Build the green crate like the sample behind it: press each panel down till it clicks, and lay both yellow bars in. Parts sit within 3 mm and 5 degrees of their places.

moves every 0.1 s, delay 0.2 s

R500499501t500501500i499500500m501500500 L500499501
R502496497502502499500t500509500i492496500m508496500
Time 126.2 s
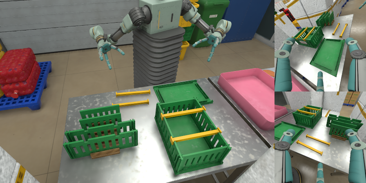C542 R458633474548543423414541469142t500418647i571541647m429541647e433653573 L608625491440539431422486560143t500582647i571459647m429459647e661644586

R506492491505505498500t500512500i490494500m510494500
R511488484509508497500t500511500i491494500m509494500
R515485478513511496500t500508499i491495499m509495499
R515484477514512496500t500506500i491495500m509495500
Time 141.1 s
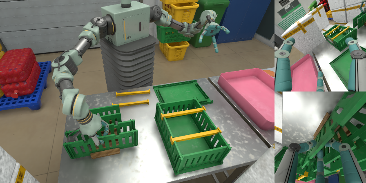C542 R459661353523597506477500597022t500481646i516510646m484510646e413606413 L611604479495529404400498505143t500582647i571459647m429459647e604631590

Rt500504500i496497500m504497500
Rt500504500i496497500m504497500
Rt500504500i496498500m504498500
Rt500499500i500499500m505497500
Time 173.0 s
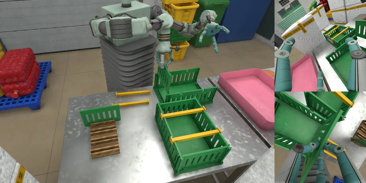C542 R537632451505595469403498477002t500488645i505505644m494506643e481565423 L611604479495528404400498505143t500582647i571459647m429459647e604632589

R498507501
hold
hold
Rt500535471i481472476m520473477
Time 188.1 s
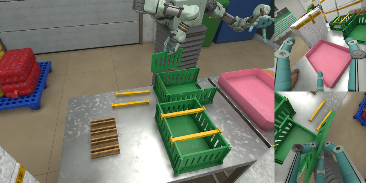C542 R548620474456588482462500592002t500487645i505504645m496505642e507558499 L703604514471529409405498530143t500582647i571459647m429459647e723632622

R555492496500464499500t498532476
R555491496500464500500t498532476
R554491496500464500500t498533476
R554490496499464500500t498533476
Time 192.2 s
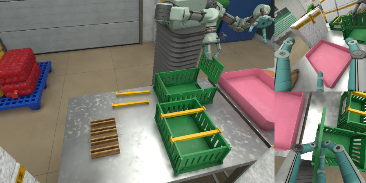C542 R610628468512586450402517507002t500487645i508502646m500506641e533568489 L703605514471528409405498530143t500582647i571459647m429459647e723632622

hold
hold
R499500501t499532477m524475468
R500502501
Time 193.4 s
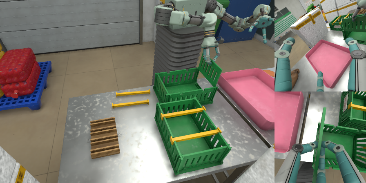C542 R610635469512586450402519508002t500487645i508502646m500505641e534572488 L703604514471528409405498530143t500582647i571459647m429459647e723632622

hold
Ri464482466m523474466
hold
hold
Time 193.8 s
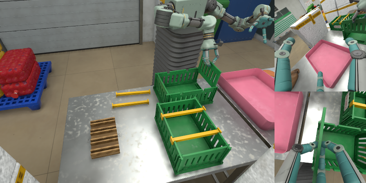C542 R610637469512586450402519508002t500487645i508502646m500505641e534574488 L703604514471528409405498530143t500582647i571459647m429459647e723632622

R498508501
R498518501500499500500
R498532501
R498540501i464483467m523473466
R499543501
R499542501
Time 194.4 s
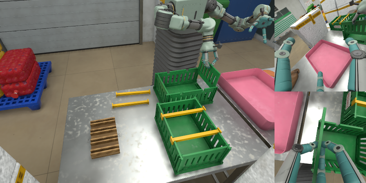C542 R610644469512586451402518507002t500487645i508502646m500505641e534579487 L703604514471528409405498530143t500582647i571459647m429459647e723632622

R499536501
R499530501
R499522501
R499517501
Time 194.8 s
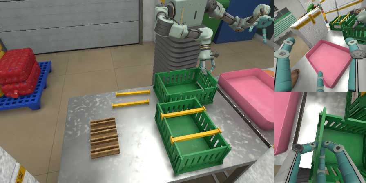C542 R610657469512586451402518507002t500487645i508502646m500505641e536588486 L703604514471528409405498530143t500582647i571459647m429459647e723632622

R499516501t500532478i464484467m523473465
R499515501
R499515501
R498515502
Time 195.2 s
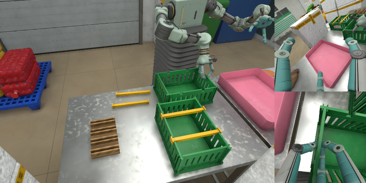C542 R610664468513586451402518507002t500487645i508502646m500505641e536592486 L703604514471528409405498530143t500582647i571459647m429459647e723632622

R498516502
Rt500532476i462481460m524480472
hold
hold
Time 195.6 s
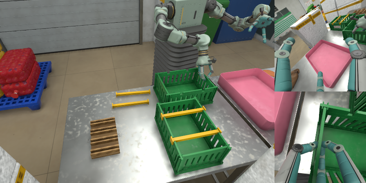C542 R610665469514585449402520507002t500487645i509502646m501505640e536593486 L702604515471528409405498530143t500582647i571459647m429459647e723632622

R498514501
Rt500531478i461480461
R498512501t500517491i477488484m513488488
R498507501t500499500i499500500m501500500
R498503501t500498500i501501500m499500500
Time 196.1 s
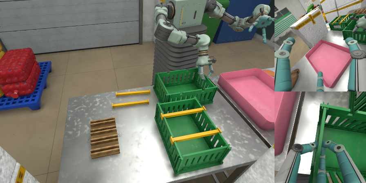C542 R610665469514585449402520507003t500488645i509503645m501506640e536593486 L703604514471528409405498530143t500582647i571459647m429459647e723632622

R498500501t500498500i501501500m497501500
R499494501t500497500i501502499m496501500
R498492502t500492501i508506500m487504503
R498487504t500482501i514510500m475510505
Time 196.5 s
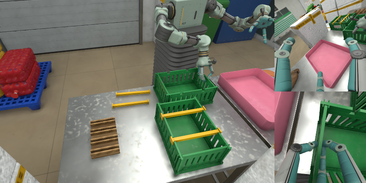C542 R610666468513586451402518507009t500484645i512504646m500509640e536593486 L703605513471529409405498530143t500582647i571459647m429459647e723632622

R497478506t500487501m472511505
R495469508500501500500m474509503
R490464508500503500500i504503501m488501502
R477462507500508501500m500497501
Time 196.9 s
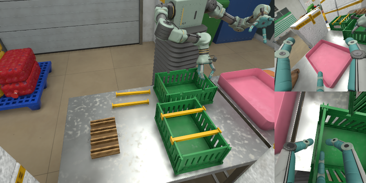C542 R609660470513586450402519507046t500469646i525514646m472519646e536589486 L703604514471528409405498530143t500582647i571459647m429459647e723632622

R460464504501515502500i501501500
R442468500502522503500m505497500
R428475497502527503500
R419482494503529503500
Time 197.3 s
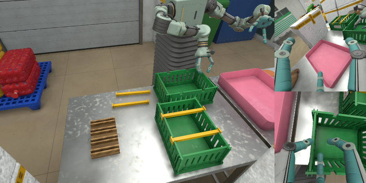C542 R599649471504586450404517521047t500469646i527515646m472516647e529580488 L703604514471528409405498530143t500582647i571459647m429459647e723632622

R415488493503530503500
R413493492503530503500
R413495491503530504500
R413497491504530503500
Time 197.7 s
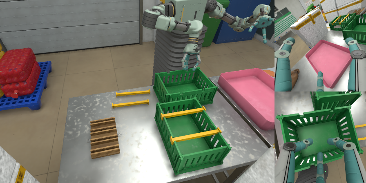C542 R572644468486588454415513551046t500469646i527515646m473515646e512576492 L703604514471528409405498530143t500582647i571459647m429459647e723632622

R413499490504529503500
R413502490504529502500
R413506491504529502500
R415515493504529502500
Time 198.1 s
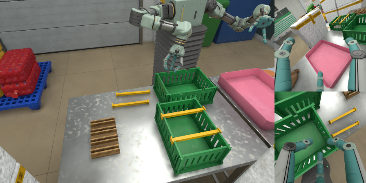C542 R544644464470589465436508576046t500469646i527515646m473515646e494577500 L703604514471528409405498530143t500582647i571459647m429459647e723632622

R418526495504529502500
R425539498504528501500
R433551500503525501500
R444557502502521501500
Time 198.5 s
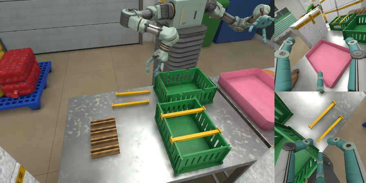C542 R517651462460590481463503593046t500469646i527515646m473515646e481583509 L702604514471528409405498530143t500582647i571459647m429459647e723632622

R454558503502517501500
R465552503501512500500
R475542501
R484529501500503500500
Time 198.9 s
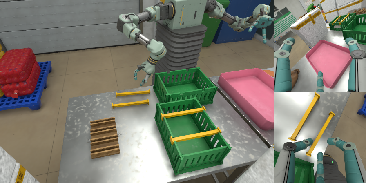C542 R501670463457590493484500599046t500469646i527515646m473515646e478591512 L702604514471529409405498530143t500582647i571459647m429459647e723632622

R491516501
hold
hold
hold
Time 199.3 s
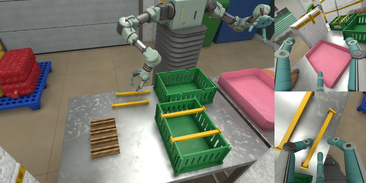C542 R496678462456590494487500599046t500469646i527515646m473515646e477595512 L702604514471529409405498530143t500582647i571459647m429459647e723632622

hold
hold
hold
R501498501
R502498501
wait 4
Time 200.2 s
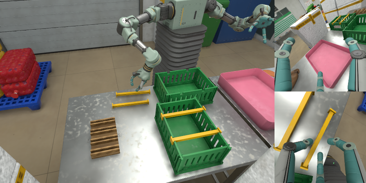C542 R497678462456590494486500599046t500469646i527515646m473515646e478595512 L702604514471529409405498530143t500582647i571459647m429459647e723632622

R495508501t500504500i496498500m504498500
R491517500
R488524500t500504500i496498500m504498500
R488524499499500500500t500504500i496498500m504498500
R489521500t500504500i496498500m504498500
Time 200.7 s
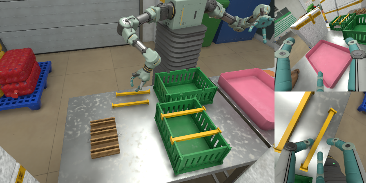C542 R495681462456590494487500599039t500473646i524513646m476514647e478596512 L702604514471529409405498530143t500582647i571459647m429459647e723632622

R491517500t500504500i496498500m504498500
R494511500t500504500i496498500m504498500
Rt500504500i496498500m504497500
R499501501t500504500i496498500m504497500
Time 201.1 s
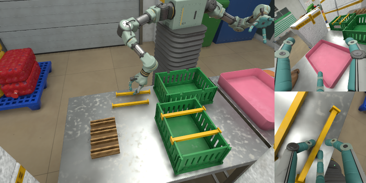C542 R492688462456590494487500599029t500477646i520511646m480511647e478599512 L702604514471529409405498530143t500582647i571459647m429459647e723632622

Rt500504500i496498500m503498500
Rt500499500i496497500m504497500
Ri501500500
Ri501500500m504497500
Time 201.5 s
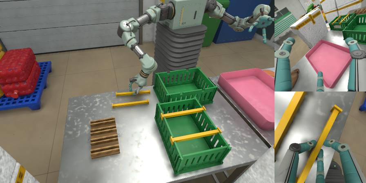C542 R492689462456590494487500599022t500480647i516510647m485509647e478599512 L702604514471529409405498530143t500582647i571459647m429459647e723632622

Rm504497500
Rm504497500
R500497501i499499500m501499500
R500487501t500507497i492495496m507495495
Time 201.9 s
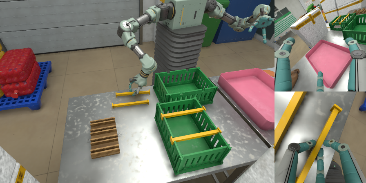C542 R491689462456590494486500599021t500478647i516509647m489507647e478599512 L702604514471529409405498530143t500582647i571459647m429459647e723632622

R500475500t500513495i485491492m514491491
R502457498500497500500t500516493i482490489m518489487
R504442495499493500500i488492493m515488490
R510431491499487500500t500516493i492492495m510488492
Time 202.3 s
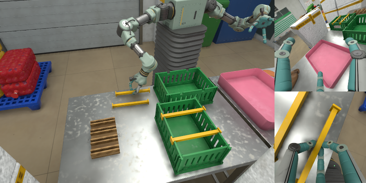C542 R491683461456590493486500599010t500480646i508507643m495507644e476597513 L702604514471529409405498530143t500582647i571459647m429459647e723632622

R515426487499482500500
R522430486499478501500t500516492m509487492e499475502
R527437487499475501500e502477499
R535450491498472501500i493491494e503481498
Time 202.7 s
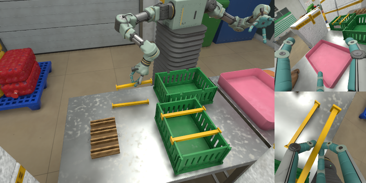C542 R496661457459590485469502595010t500480646i508506644m495507644e473589516 L702604514471529409405498530143t500582647i571459647m429459647e723632622

R541462495498469501500e504485497
R546473499498467501500t500516493m508486492
R550480502498465500500
R551484504498465500500t500516492i494490495m508485492
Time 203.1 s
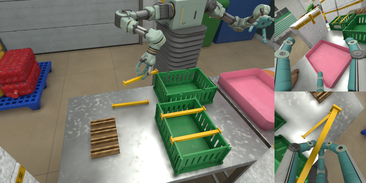C542 R508647454465589470439503579010t500480646i508506643m495506644e474584516 L702604514471529409405498530143t500582647i571459647m429459647e723632622

R551485504498465499500
R550486504498465499500
R549486503498465499500t500517492i495491496m507486493
R547488503498465499500
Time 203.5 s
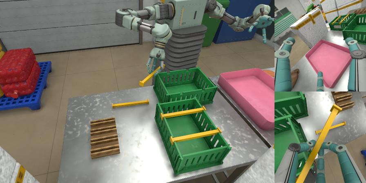C542 R525642455480588457414504550009t500479646i508506643m495505644e476582514 L702604514471529409405498530143t500582647i571459647m429459647e723632622

R546489502498465498500
R545494502498465498500m506485492
R545498502498467498500
R541504502498470498500t500518491i496491496e510499491
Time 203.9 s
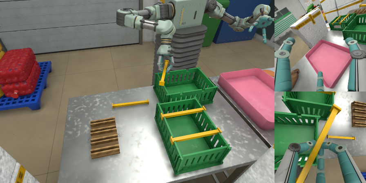C542 R541639456499587451401506513010t500479646i508505644m495505645e477582513 L702604514471529409405498530143t500582647i571459647m429459647e723632622

R535509501499475498500e509501491
R525517501499481499500i497491496m505485493
R517523501500487499500
R509527501
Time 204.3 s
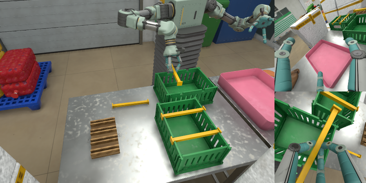C542 R554642456515587452402508483009t500479646i508505644m495505644e480582510 L703604514471529409405498530143t500582647i571459647m429459647e723632622

R504526501
R501518501i498491497
R500509501
hold
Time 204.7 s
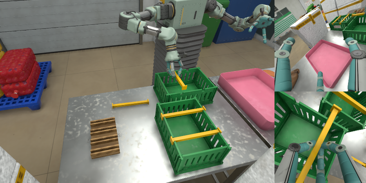C542 R556651456518587454403508477010t500479646i508505644m494505644e481586509 L702604514471529409405498530143t500582647i571459647m429459647e723632622

hold
Ri499490497
R499499501
hold
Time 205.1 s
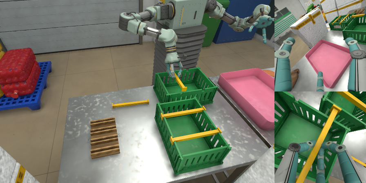C542 R556652456518587453403508477010t500479646i508505644m495505644e481586509 L702604514471529409405498530143t500582647i571459647m429459647e723632622

hold
R499499501
Rt500519490i499490497m504486494
R499499501
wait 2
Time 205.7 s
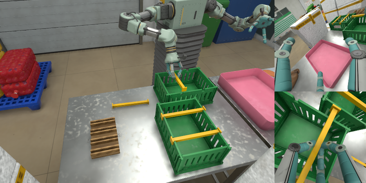C542 R556652456518587453403508477010t500479646i508505644m495505644e481586509 L702604514471529409405498530143t500582647i571459647m429459647e723632622

R496499504497500500500
R494500506495500500500
R495502506
R497504504497500500500
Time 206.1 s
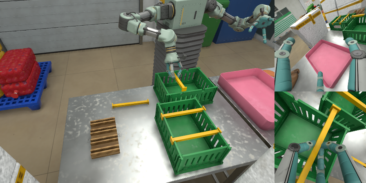C542 R555652456518585451403508477010t500479646i508505644m495505644e480587510 L703604514471529409405498530143t500582647i571459647m429459647e723632622

R499506502
R499508501
R500508501
R500507501
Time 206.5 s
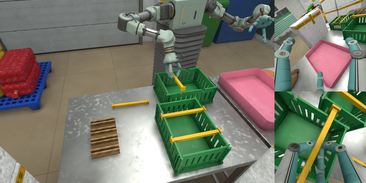C542 R555654457518584449403507477010t500479646i508505644m495505644e479588510 L702604514471529409405498530143t500582647i571459647m429459647e723632622

R500505499
R500503497
R500501497
R500501498501500500500
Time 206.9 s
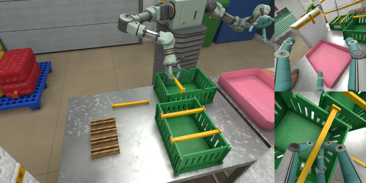C542 R555656456518584449403507477010t500479646i508505644m495505644e480589510 L702604514471529409405498530143t500582647i571459647m429459647e723632622

R500503499504500501500
R500506499506500501500
R500508500506500501500
R500509501
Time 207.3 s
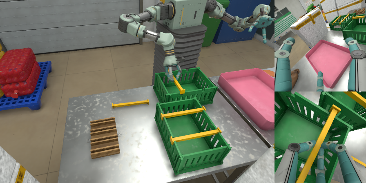C542 R555658456518586452403507477010t500479646i508505644m494505644e481589509 L702604514471529409405498530143t500582647i571459647m429459647e723632622

R500508501
R500506501
hold
hold
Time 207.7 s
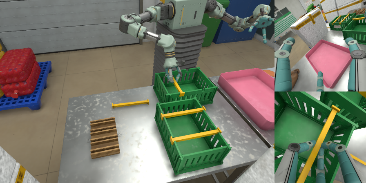C542 R555661456517588455403507477010t500479646i508505644m494505644e482590508 L702604514471529409405498530143t500582647i571459647m429459647e723632622

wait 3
Rt500510496i499496498m503494497
Rt500499500i499500500m501500500
Rt500498500i501501500m499501500
Rt500497500i503501500m497501500
Rt500497500i504501500m496501500
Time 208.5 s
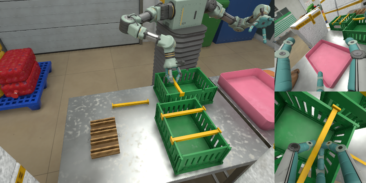C542 R555661456517588455403507477012t500477646i508506644m495506645e482590508 L702604514471529409405498530143t500582647i571459647m429459647e723632622

Rt500493500i512506501m487506501
Rt500490500i515508502m482509502
Rt500494500i513507502m484507501
Rt500499500m490504501
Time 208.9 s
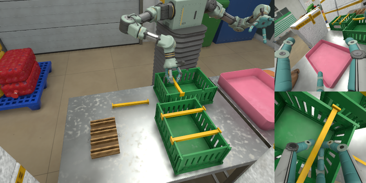C542 R555661456517588455403507477026t500471647i516509645m487510645e482590508 L703604514471529409405498530143t500582647i571459647m429459647e723632622

R499499501t500502500i504502501
hold
hold
R499493503
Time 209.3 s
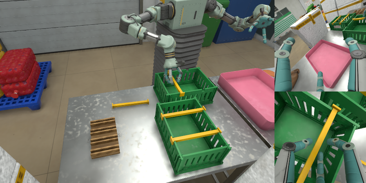C542 R555661456517588455403507477045t500468647i526515647m474515646e482590508 L702604514471529409405498530143t500582647i571459647m429459647e723632622

R498482505m499500500
R496472507500501500500
R492466507500502500500
R486466505500507501500
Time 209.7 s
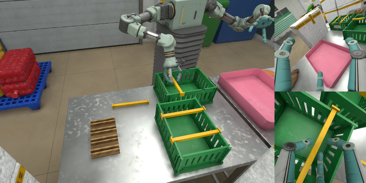C542 R554657457517588455403507478046t500469647i526515647m474515646e481588509 L702604514471529409405498530143t500582647i571459647m429459647e723632622

R479470501500513501500e494487507
R470476496501520501500e494487507
R462482491501525501500e494490507
R457489488501530501500e497495504
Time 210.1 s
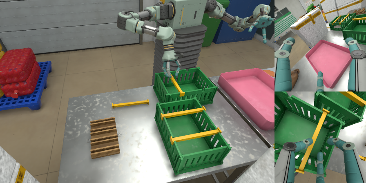C542 R548648457511588454401507489046t500469647i526515647m473515646e478584512 L702604514471529409405498530143t500582647i571459647m429459647e723632622

R456496486501533502500
R457504485501535502500
R460510484501536502500
R462516485501536501500
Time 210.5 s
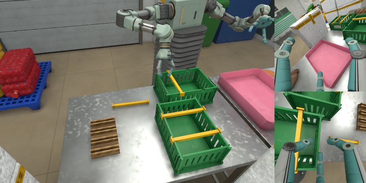C542 R534646452494589454403505524046t500469647i526515647m473515646e477583513 L702604514471529409405498530143t500582647i571459647m429459647e723632622

R463519485501536501500
R464521486501536501500
R464522486501536501500
R464523486502536501500
